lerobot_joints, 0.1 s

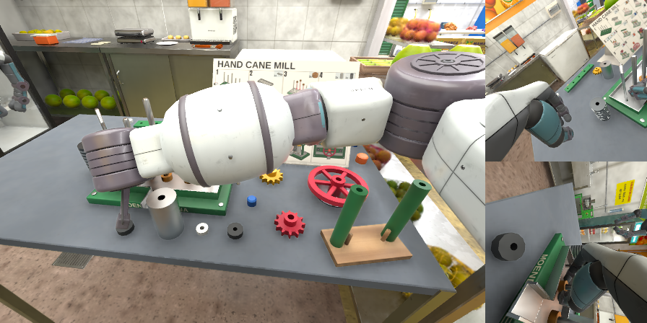R joints 135 3 -99 108 35 -63 24, 673 328 46, 73 -8 -68, 11 99 0, 11, tips 22 37 153, 23 80 155, 9 56 79. L joints -31 92 92 97 96 -76 -5, 671 602 214, 0 1 -100, -97 26 0, 12, tips 21 -41 153, 30 -74 154, 6 -74 154. Torso joints 236. Base. Head 7 36. Camera 278 11 397, 80 11 -59, 13 -99 0
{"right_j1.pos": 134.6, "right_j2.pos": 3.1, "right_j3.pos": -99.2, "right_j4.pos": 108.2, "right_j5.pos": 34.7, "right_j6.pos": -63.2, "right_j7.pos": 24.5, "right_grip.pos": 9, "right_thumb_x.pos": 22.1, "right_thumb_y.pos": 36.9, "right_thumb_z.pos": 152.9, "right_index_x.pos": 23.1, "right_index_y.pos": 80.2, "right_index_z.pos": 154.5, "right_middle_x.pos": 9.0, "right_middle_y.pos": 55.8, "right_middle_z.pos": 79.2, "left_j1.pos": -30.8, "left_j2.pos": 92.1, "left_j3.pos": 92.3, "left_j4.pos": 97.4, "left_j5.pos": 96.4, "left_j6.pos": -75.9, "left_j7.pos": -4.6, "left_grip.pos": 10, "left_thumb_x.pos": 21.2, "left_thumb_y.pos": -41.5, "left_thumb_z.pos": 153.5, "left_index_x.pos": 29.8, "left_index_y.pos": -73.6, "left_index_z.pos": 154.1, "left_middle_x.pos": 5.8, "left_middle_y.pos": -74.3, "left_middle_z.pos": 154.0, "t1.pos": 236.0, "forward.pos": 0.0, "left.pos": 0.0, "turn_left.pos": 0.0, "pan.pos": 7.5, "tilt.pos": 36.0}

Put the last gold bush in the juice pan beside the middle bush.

{"right_j1.pos": 134.7, "right_j2.pos": 3.1, "right_j3.pos": -99.2, "right_j4.pos": 108.2, "right_j5.pos": 34.8, "right_j6.pos": -63.1, "right_j7.pos": 24.4, "right_grip.pos": 10, "right_thumb_x.pos": 21.6, "right_thumb_y.pos": 36.7, "right_thumb_z.pos": 153.0, "right_index_x.pos": 23.1, "right_index_y.pos": 81.2, "right_index_z.pos": 154.6, "right_middle_x.pos": 9.0, "right_middle_y.pos": 55.8, "right_middle_z.pos": 79.3, "left_j1.pos": -30.8, "left_j2.pos": 92.1, "left_j3.pos": 92.3, "left_j4.pos": 97.4, "left_j5.pos": 96.4, "left_j6.pos": -75.9, "left_j7.pos": -4.6, "left_grip.pos": 10, "left_thumb_x.pos": 21.4, "left_thumb_y.pos": -41.5, "left_thumb_z.pos": 153.5, "left_index_x.pos": 29.8, "left_index_y.pos": -74.1, "left_index_z.pos": 154.3, "left_middle_x.pos": 5.7, "left_middle_y.pos": -74.8, "left_middle_z.pos": 154.3, "t1.pos": 236.0, "forward.pos": 0.0, "left.pos": 0.1, "turn_left.pos": 0.0, "pan.pos": 7.7, "tilt.pos": 36.0}
